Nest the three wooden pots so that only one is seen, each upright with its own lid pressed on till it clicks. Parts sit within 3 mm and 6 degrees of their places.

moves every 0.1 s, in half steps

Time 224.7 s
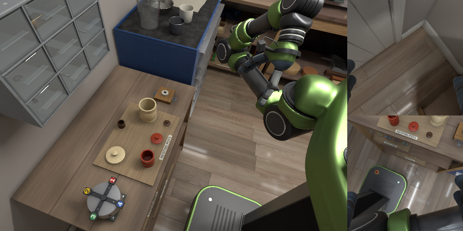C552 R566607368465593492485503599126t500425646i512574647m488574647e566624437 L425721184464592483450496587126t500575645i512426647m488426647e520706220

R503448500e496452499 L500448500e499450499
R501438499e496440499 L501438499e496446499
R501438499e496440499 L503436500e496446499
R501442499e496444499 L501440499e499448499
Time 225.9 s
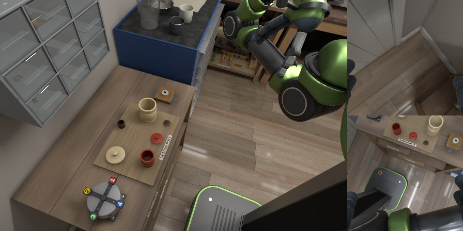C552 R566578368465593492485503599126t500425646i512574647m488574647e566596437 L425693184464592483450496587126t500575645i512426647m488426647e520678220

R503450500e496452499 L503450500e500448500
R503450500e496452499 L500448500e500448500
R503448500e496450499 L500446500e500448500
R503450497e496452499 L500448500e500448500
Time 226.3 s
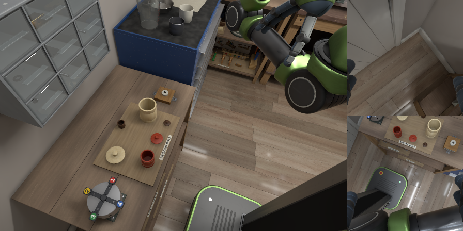C552 R566569368465593492485503599126t500425646i512574647m488574647e566587437 L425684184464592483450496587126t500575645i512426647m488426647e520669220

R503456497e496458499 L503456500e501450501
R503468500e496470499 L503468500e503458503
R503482500 L503482500
hold
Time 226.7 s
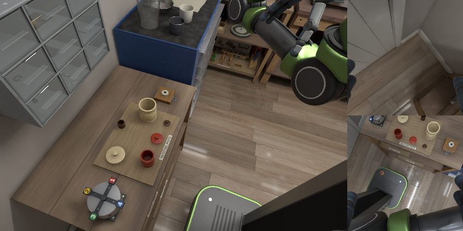C552 R566562368465593492485503599126t500425646i512574647m488574647e566581437 L425677184464592483450496587126t500575645i512426647m488426647e520661220

hold
hold
hold
R491510497494504497500t500502500i500498500m500498500
R477526498486508492500t500511500i500489500m500489500
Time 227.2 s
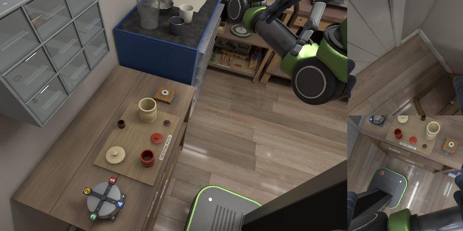C552 R565562368465593491485504599126t500425646i512573647m488573647e565581437 L425677184464592483450496587126t500575645i512426647m488426647e520661220

R457546495476512488500t500512500i500488500m500488500
R445560491469514484500t500511500i500489500m500489500
R436568486464516482500t500510499i500490499m500490499
R433572483463516481500t500511500i500489500m500489500
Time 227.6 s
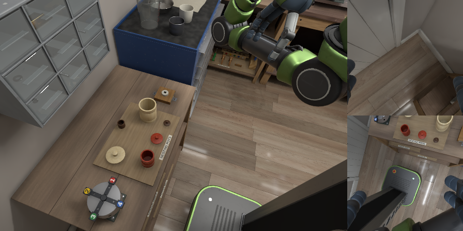C552 R556572367473594477495522597103t500439646i512559647m488559647e553601428 L425677184464592483450496587126t500575645i512426647m488426647e520661220

R427574480463518481500t500511500i500489500m500489500
R419578481463520484500t500512500i500488500m500488500
R409580482466522489500t500511500i500489500m500489500
R404582488470524494500t500511500i500489500m500489500
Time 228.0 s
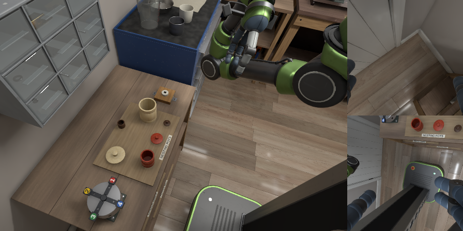C552 R544584363479590461507541591079t500451646i512547647m488547647e548629411 L425677184464592483450496587126t500575645i512426647m488426647e520661220

R401580497477528498500t500511500i500488500m500488500
R398580505483532500500t500512500i500488500m500488500
R401582516490534504500t500512500i500488500m500488500
R404586525496534504500t500512500i500488500m500488500
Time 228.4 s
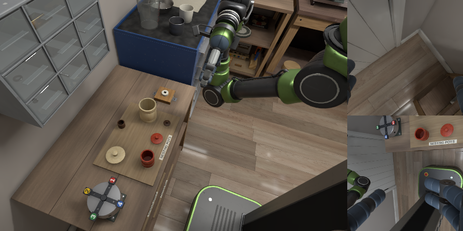C552 R523600362473584452525554580049t500466646i512532647m488532647e553648394 L425677184464592483450496587126t500575645i512426647m488426647e520661220

R410588533504536504500t500513500i500488500m500488500
R417592540509536503500t500513500i500487500m500487500
R426596546516534501500t500504499i500497499m500497499
R436600550518532498500t500511496i500491497m500491497
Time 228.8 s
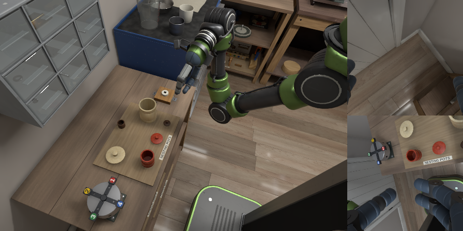C552 R508617369464585461541552575023t500480646i512520647m488520647e560658383 L425677184464592483450496587126t500575645i512426647m488426647e520661220

R445604552521530495500t500503499i500498499m500498499
R453608555522528491500t500510497i500492498m500492498
R464612555524524487500t500514495i500488497m500488497
R474616553525522485500t500499501i500501501m500501501
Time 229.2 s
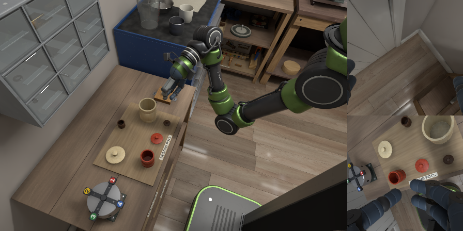C552 R499633376463590476554542573011t500487643i512515645m488515645e567664374 L425677184464592483450496587126t500575645i512426647m488426647e520661220

R483620550524518481500t500503500i500497500m500497500
R488622544522516477500t500490504i500506503m500506503
R495624540521514473500
R501626534518512470500
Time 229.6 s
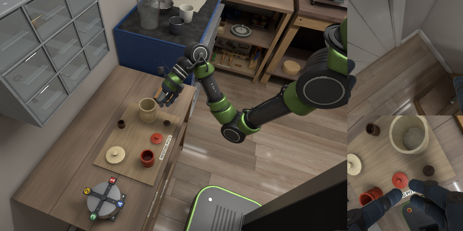C552 R496655385473596492566524571009t500488644i512513646m488513646e573668367 L425677184464592483450496587126t500575645i512426647m488426647e520661220

R506626525512510467500
R512622520509510467500
R517604511506508470500
R520582505504506476500
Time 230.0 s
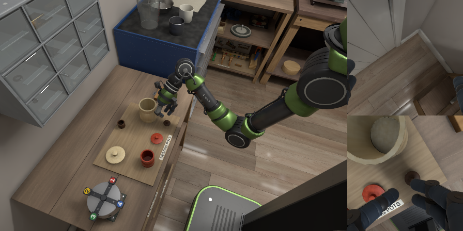C552 R497678390493600500573505568016t500483645i512516647m488516647e577670363 L425677184464592483450496587126t500575645i512426647m488426647e520661220

R516548501
R508520500
hold
hold
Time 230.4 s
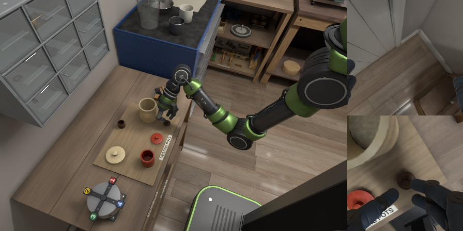C552 R500686390501600501575498566016t500483645i512516647m488516647e578670361 L425677184464592483450496587126t500575645i512426647m488426647e520661220

hold
hold
R504498501
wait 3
R501518501t500502500i500498500m500498500
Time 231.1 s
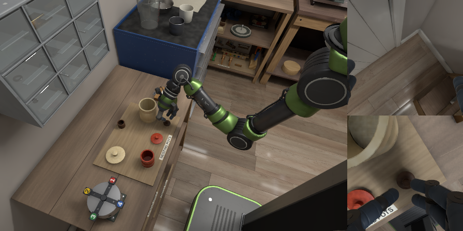C552 R500686390501600501575498566016t500483645i512516647m488516647e578670361 L425677184464592483450496587126t500575645i512426647m488426647e520661220

R500538500t500503499i500497499m500497499
R500548500t500502500i500498500m500498500
R501540501t500504499i500496499m500496499
R501524501t500500501i500500501m500500501
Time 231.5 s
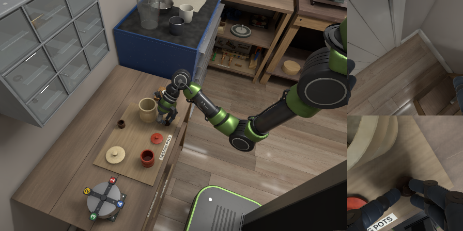C552 R500692390501600501575498566011t500485645i512514646m488514646e580671360 L425677184464592483450496587126t500575645i512426647m488426647e520661220

Rt500503499i500497499m500497499
Rt500499501i500501500m500501500
hold
R503502500i500502501m500502501
Rt500503500i500498501m500498501
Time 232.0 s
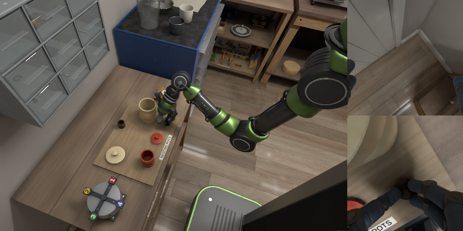C552 R500694390501600501575498566010t500486645i512512646m488512646e581671360 L425677184464592483450496587126t500575645i512426647m488426647e520661220

Rt500505500i500497501m500497501
Rt500505500i500496500m500496500
Rt500499500i500495500m500495500
Rt500499500i500495500m500495500
Rt500503499i500499500m500499500
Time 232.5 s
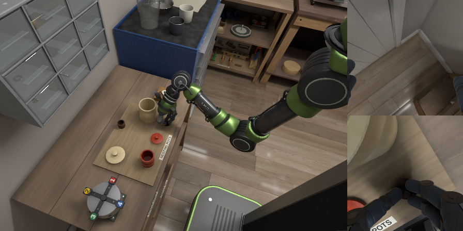C552 R500694390501600502575498566005t500487646i512508647m488509647e581671360 L425677184464592483450496587126t500575645i512426647m488426647e520661220

Rt500507498i500499499m500498499
hold
Rt500507498i500498499m500497499
Rt500505498i500497499
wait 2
